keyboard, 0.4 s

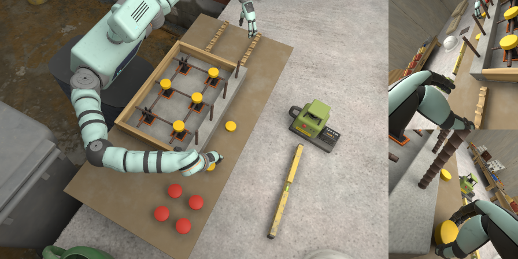R 59 987 379, 0 100 1, 85 0 52, 43, tips 13 9 105, 17 64 106, 4 66 106. L 223 854 946, 0 100 0, -44 0 90, 66, tips 13 0 105, 18 -79 105, 3 -79 105. Base. Camera 1217, 0 88 47, 100 0 0

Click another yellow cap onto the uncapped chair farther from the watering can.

R> d2 r69 w16 x19 thumb 1 16 -3 index 0 -11 -2 middle 0 -6 -1
